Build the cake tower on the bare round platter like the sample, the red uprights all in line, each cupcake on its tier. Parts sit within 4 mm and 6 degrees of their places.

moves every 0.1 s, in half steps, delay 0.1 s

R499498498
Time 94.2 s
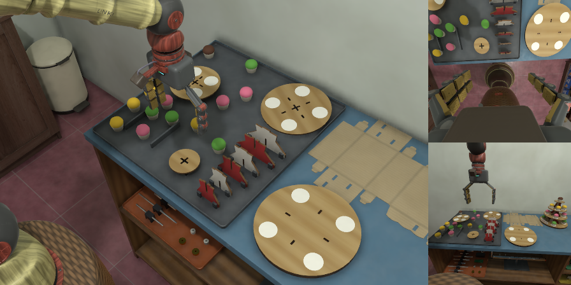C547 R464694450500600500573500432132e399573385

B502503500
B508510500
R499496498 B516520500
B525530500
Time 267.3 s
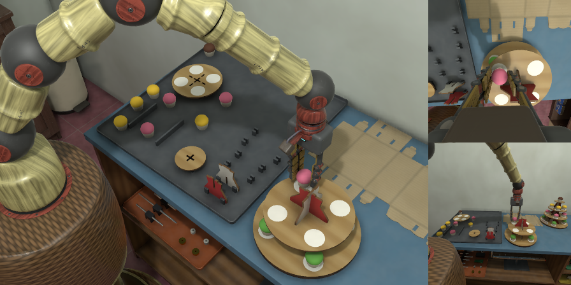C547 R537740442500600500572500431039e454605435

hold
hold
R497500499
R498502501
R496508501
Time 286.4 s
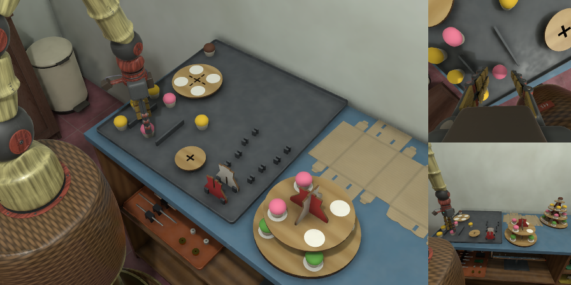C547 R428760513500600500528500404058e407593480

R499528496
hold
R499502496
hold
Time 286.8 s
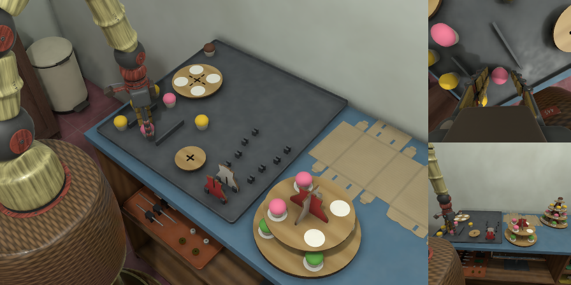C547 R428765513500600500528500404058e409596483

R501498497500500500481
hold
hold
hold
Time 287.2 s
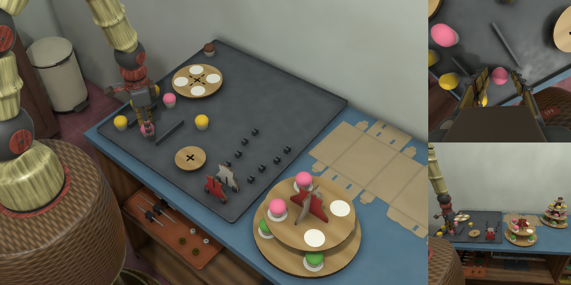C547 R428765513500600500528500404056e409596483

hold
hold
hold
hold
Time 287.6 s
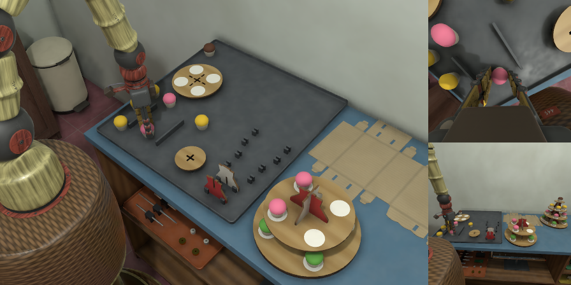C547 R428765513500600500528500404040e409596483

hold
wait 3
R499484498
R501468497
R506442494
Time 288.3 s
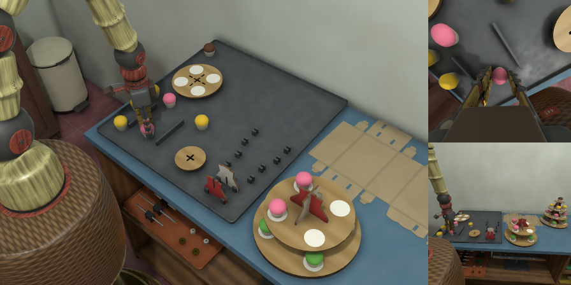C547 R428763513500600500528500404039e408594481

R516426484
R540426468
R565440450500502500500
R583458440
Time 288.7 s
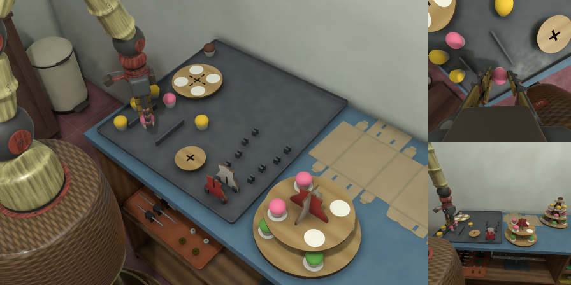C547 R433750509500600500528501404039e406586469

R591468437
R590474436497502499500
R589474434497504499500
R589474434
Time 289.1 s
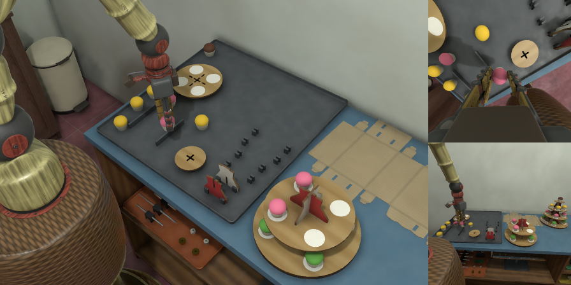C547 R452743497499600501527501404039e411584459

R591474433499502498500
R589476434
R589476434497502499500
R589476434497504499500
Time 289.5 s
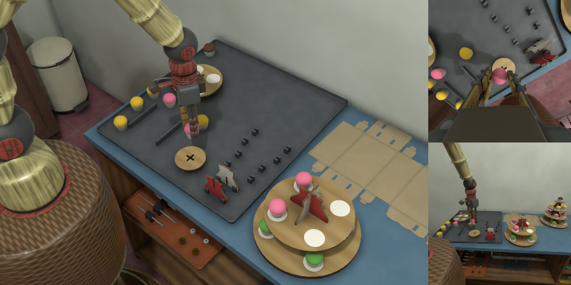C547 R470738484499600501525501403039e418584452

R592474435
R590474436
R590474436499502498500
R590476436497504499500
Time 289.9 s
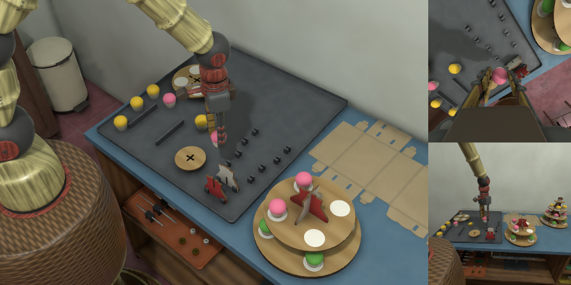C547 R489733471499600501524501403039e425585445

R590476436
R588474436497502499500
R588474436499502498500
R586474437
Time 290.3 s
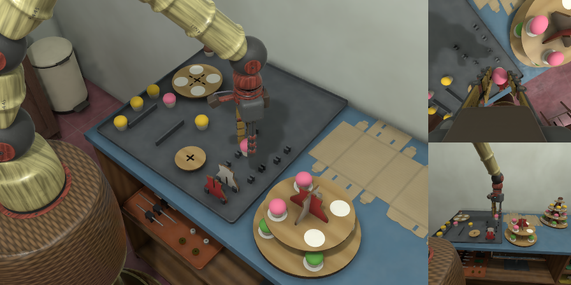C547 R508729457499600501522501402039e434589440

R588472436499502496500
R586472437497504497500
R586472437
R587474439499502498500
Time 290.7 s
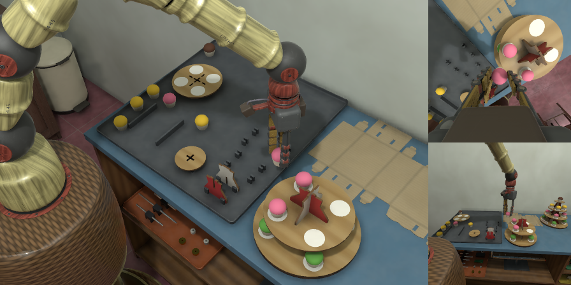C547 R527724444500600500520500402039e443594434

R589474438499502498500
R586480437
R584490438499502498500
R574522445499504498500
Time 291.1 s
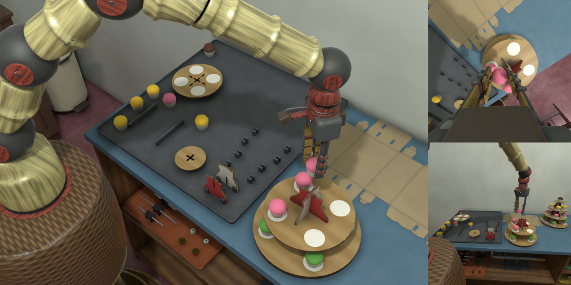C547 R546720432499600500519500402039e454603429

R561554456
R535580473
R513580489
R500562500
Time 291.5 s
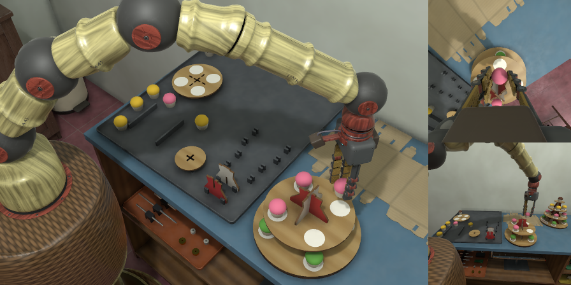C547 R557732423499600500517500401039e464615425

R494536502
R494516502
hold
hold
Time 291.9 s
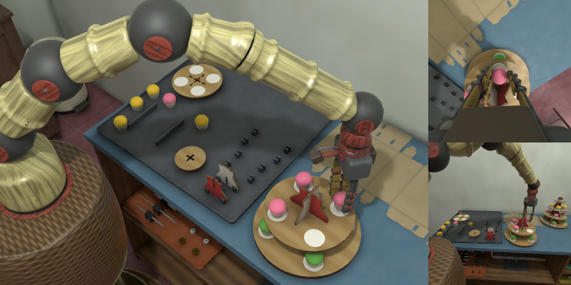C547 R557740424500600500517500401039e465618425

Re515504501
hold
hold
hold
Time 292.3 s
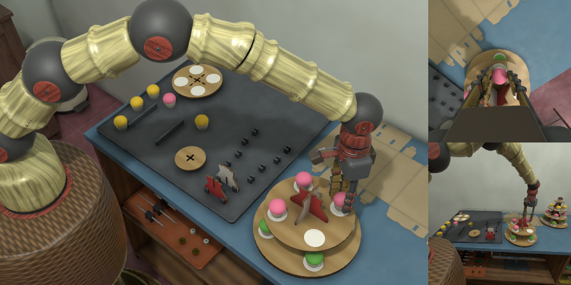C547 R557740424500600500517500401039e465617425

R496498501
R496502501
R498508501
R498510501
R497508499
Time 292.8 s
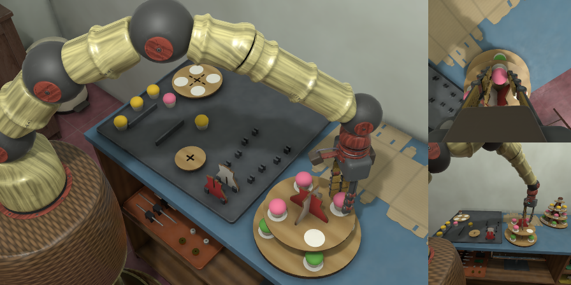C547 R557742424500600500517500401039e466618426

R496504499500500500511
R496500499
hold
hold
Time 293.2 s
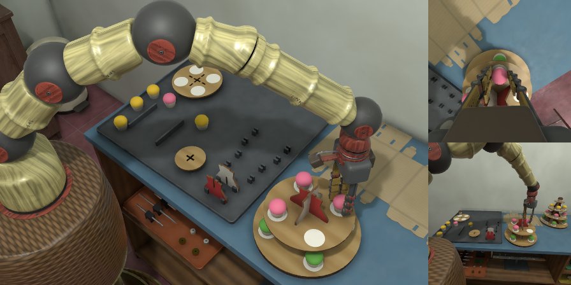C547 R557743424500600500517500401039e466619426

R498498501
hold
hold
hold
hold
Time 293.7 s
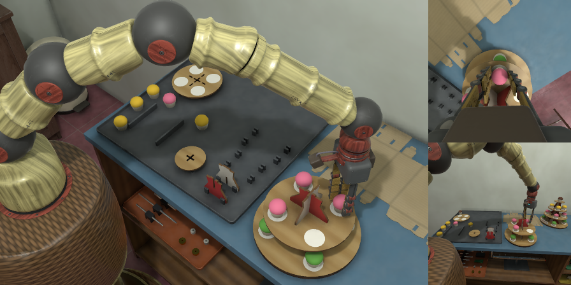C547 R557744424500600500517500401047e466619426

hold
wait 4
R494494502
hold
hold
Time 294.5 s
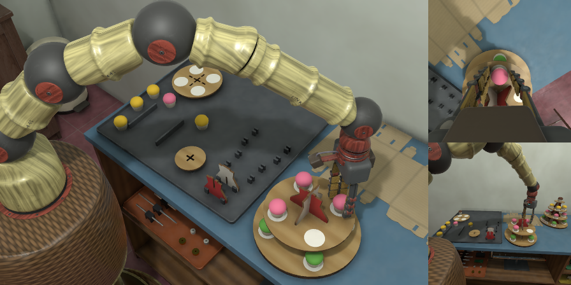C547 R557743424500600500517500401050e466619426

hold
R497484499
R497468499
R496438501
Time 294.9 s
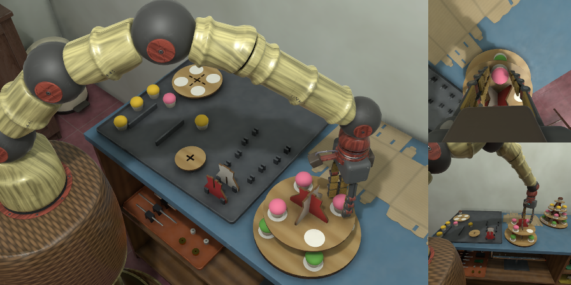C547 R557742424500600500517500401050e465617426

R488418508
R474408528500496500500
R451422548500492500507
R436454566500490500500
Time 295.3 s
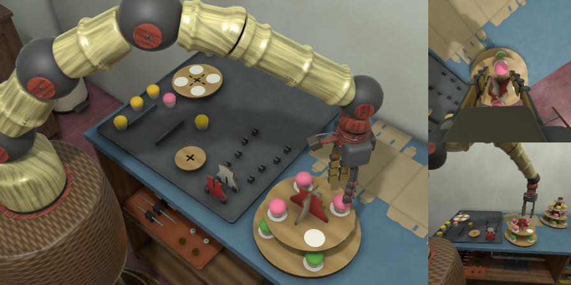C547 R554726428500600500519500402050e457607428

R425484576501488502500
R420506582501486502500
R421512584500486500500
R420512582501486502500
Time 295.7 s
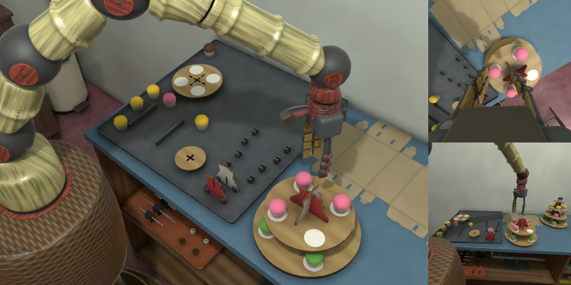C547 R539724443501600500528500404057e448598436

R420512582501486502500
R420510582503486501500
R420512582503488501500
R420510582500488500500
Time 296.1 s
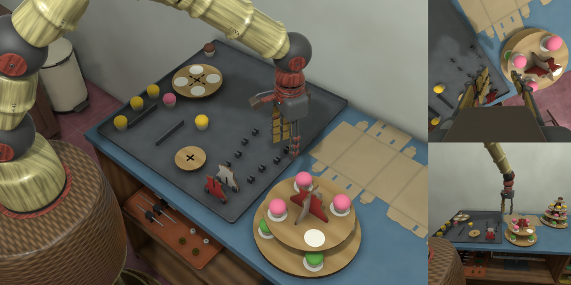C547 R523727460500600500537500407057e439593443

R420512582500486500500
R421512584501486502500
R420512582503486501500
R420512582503486501500
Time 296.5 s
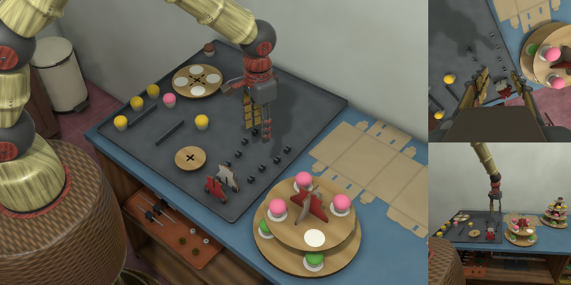C547 R507730478500600499545499411057e432590451

R420512582503488501500
R420512582501488502500
R423512583500486500500
R423512583502486499500
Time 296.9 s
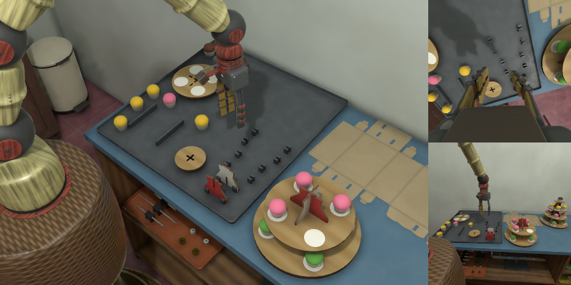C547 R490733495500600499553499415057e425589459

R420512582503486501500
R422510581503486501500
R423512583503486501500
R422514581501488502500
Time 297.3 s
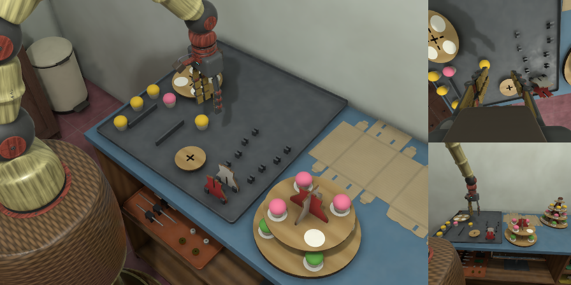C547 R474737512501600500562499421057e418589468

R422514581501488502500
R424512581503486501500
R424512581503486501500
R424512581503486501500
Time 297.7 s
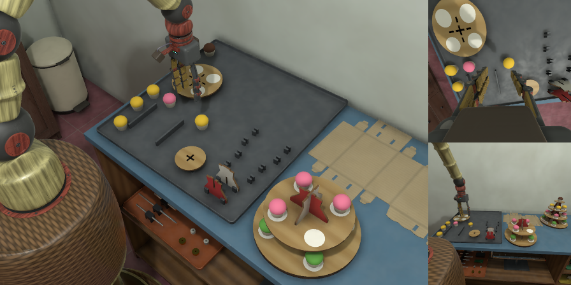C547 R458740529501600499569499428057e412591477

R426516580503488501500
R440536565503490501500
R459552546503492501500
R480552522
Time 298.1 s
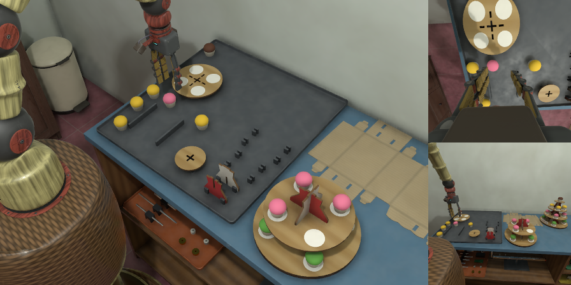C547 R444746544501600499575499433057e409596488

R496536506
R501516497
hold
hold
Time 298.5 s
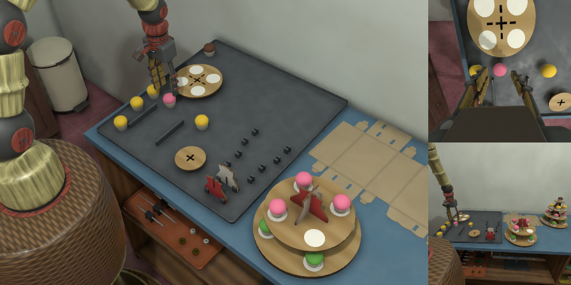C547 R442753546500600500575500434057e410599490

hold
hold
hold
R503496495
R504498494
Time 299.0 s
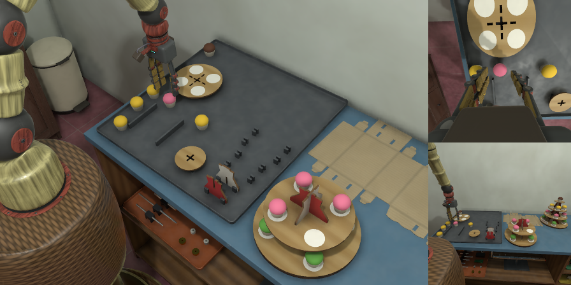C547 R442753546500600500575500434057e410599490

hold
hold
hold
R499506498
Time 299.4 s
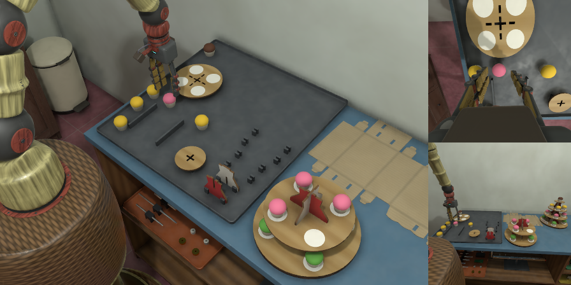C547 R443753546500600500575500434057e410599490

R499518498
R499536498498500501500
R500546500
R497544499
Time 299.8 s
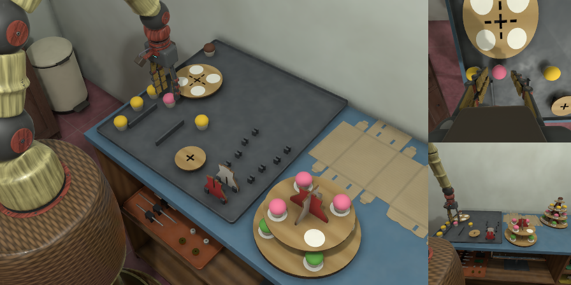C547 R443760546500600499575499434057e412604494

R499528498
R499512496
hold
hold
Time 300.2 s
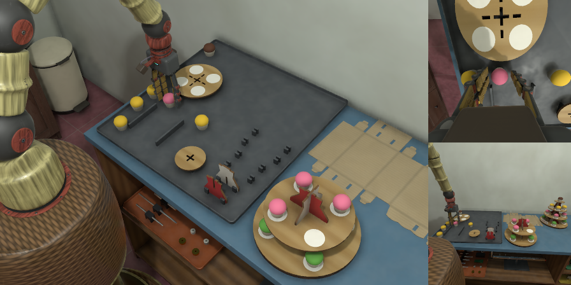C547 R443765546500600499575499434057e413607496

R499496498500500500482
hold
hold
hold
hold
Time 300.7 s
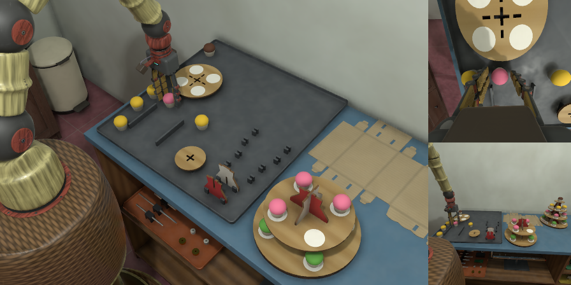C547 R442765546500600499575499434049e413607496

hold
hold
hold
hold
hold
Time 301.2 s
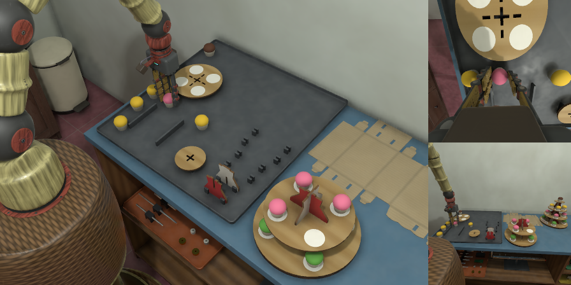C547 R442765546500600499575499434040e413607496

R501484497
R501468497502500499500
R503438495
R506418485
R522408465500502500500
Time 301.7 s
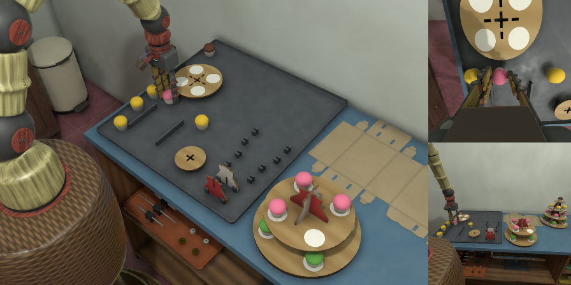C547 R443757546501600500575500434040e411600490

R537418441
R553440421501504502500
R560464408498506501500
R562478403498506501500
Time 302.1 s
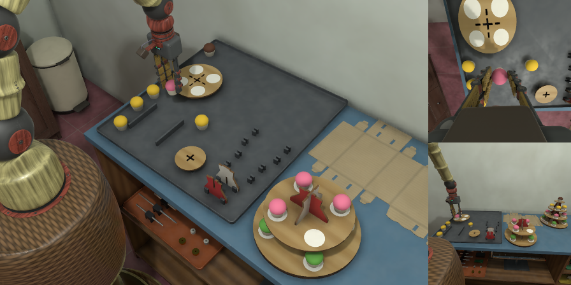C547 R451742533500600501574501433040e412591477

R563478405498506501500
R562478403
R564478402499504498500
R563480400499506498500
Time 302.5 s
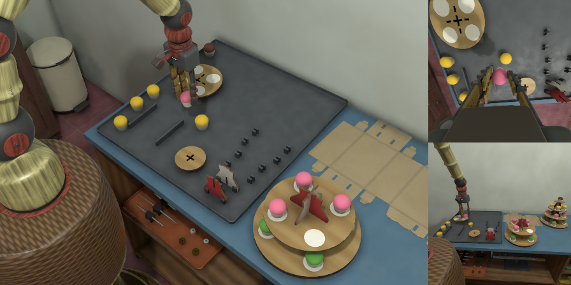C547 R464738514499600501571501430040e415588465

R564480402497506499500
R563480405497506499500
R563480405497506499500
R564478402
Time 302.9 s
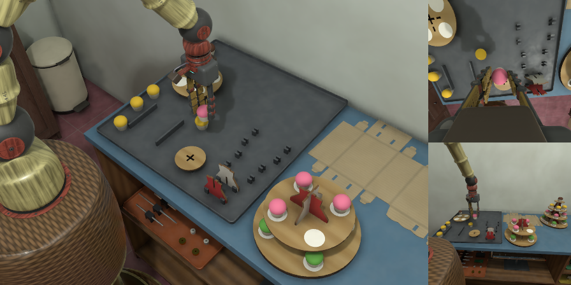C547 R478734495500600501568501427040e419586455

R564478402497504499500
R564478402497506499500
R563478405497506499500
R563478405497506499500
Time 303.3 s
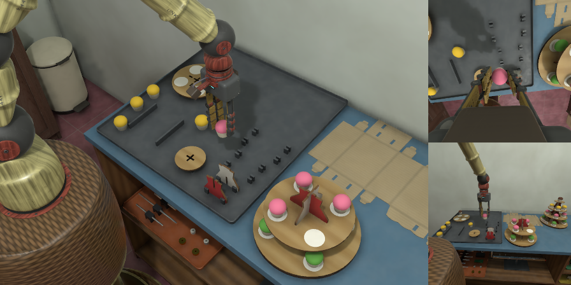C547 R491730475499600501566501424040e423585446

R563480405
R563480405497506499500
R563478405
R563478405497506499500
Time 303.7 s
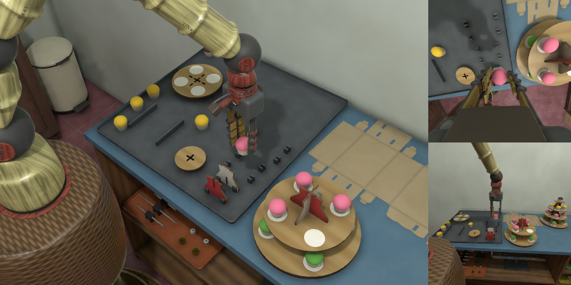C547 R504727455499600501563501422040e429586438

R563478405499506498500
R563478405499506498500
R561478405497504499500
R561478405497504499500
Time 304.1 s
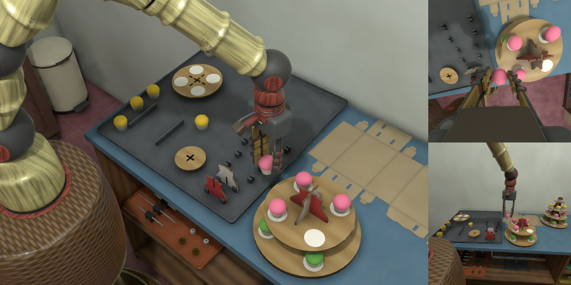C547 R518723436500600501560501420040e435589430

R561480405497506499500
R563482405497506499500
R560494408497506499500
R553524419499504498500
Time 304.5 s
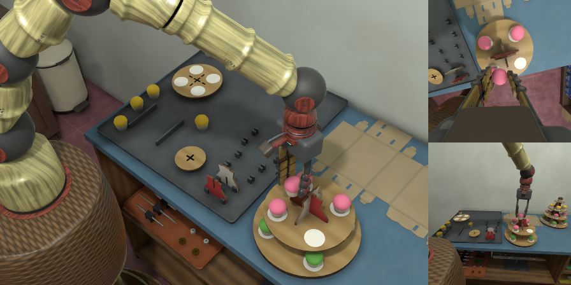C547 R531720416499600500557501418040e443595422

R543556433499504498500
R526580457
R511584482
R499566498
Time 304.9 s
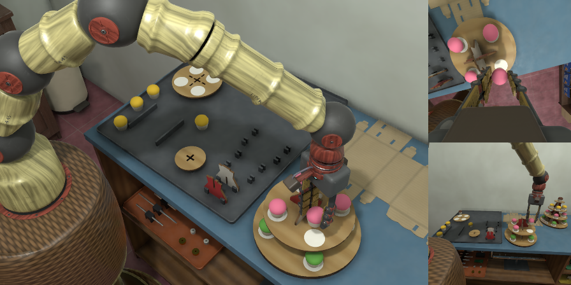C547 R540732404499600501555501416040e453605416

R497540503
R497516503
hold
hold
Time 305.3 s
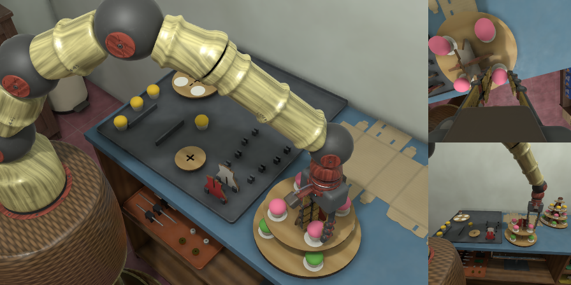C547 R540740404500600500555500416040e455608416

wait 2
R496496501
R494496502
R494496502
R494496502
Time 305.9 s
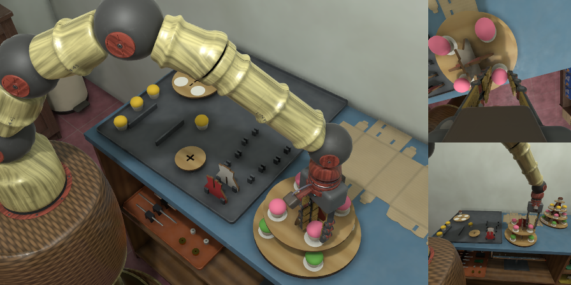C547 R539740404500600500555500416040e455608416

hold
hold
R497498499
R497502499
R498506501
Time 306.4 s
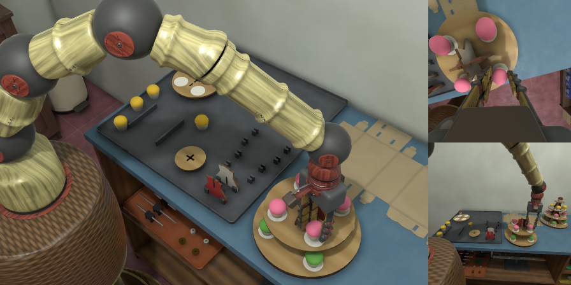C547 R539740404500600500555500416040e455608416

R498508501
R498508501
R497504499500500500511
R497500499
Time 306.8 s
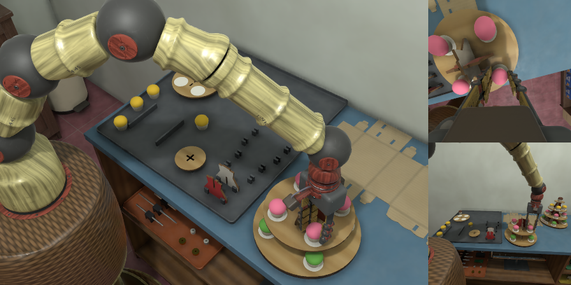C547 R539743404500600500555500416040e456609416

hold
hold
hold
hold
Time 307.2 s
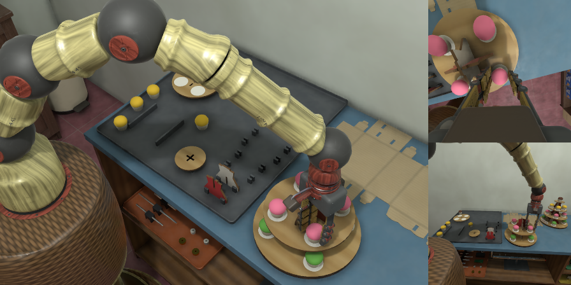C547 R539743404500600500555500416049e456609416

hold
hold
R496482501
R496464501
R498434501
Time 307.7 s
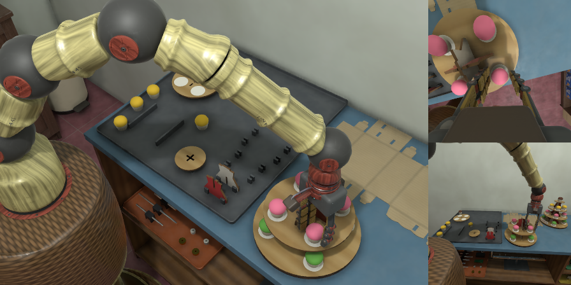C547 R539742404500600500555500416051e455608416

R495412504
R489398518503500503500
R482402540509498508500
R473432570515496512500
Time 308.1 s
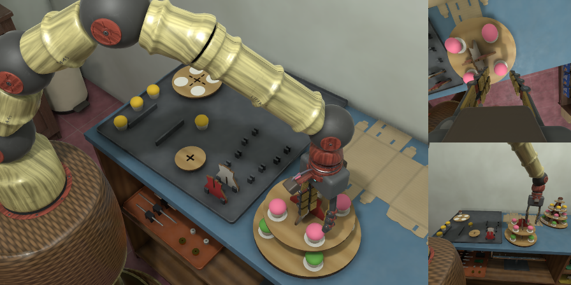C547 R538724407499600501555502417051e448599418

R463472595520496516479
R456506608522496520500
R457520610524496519500
R457526610524496519500
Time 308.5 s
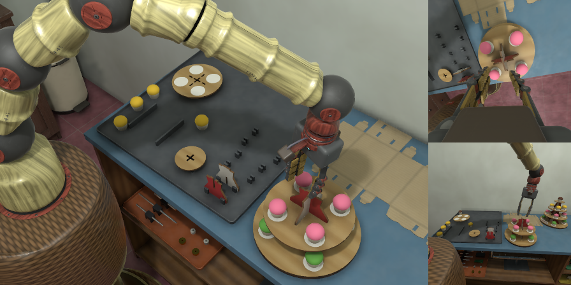C547 R531720426488598514556519419049e448599423

R457526610524496519500
R455528610524496519500
R455528610525496517500
R455528610525496517500
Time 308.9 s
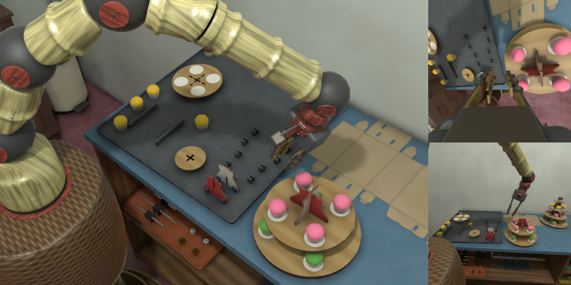C547 R523725448474592528555538425030e452603429

R455528610524496519500
R457526610524496519500
R458528612525496519500
R457528610525496517500
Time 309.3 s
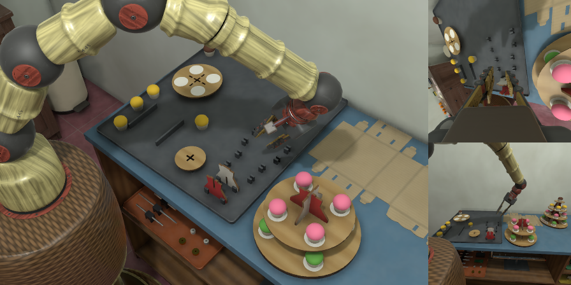C547 R514731471462583541551556434030e457610436

R454528608524496519500
R455526610523496518500
R457526610523496518500
R457526610525496519500
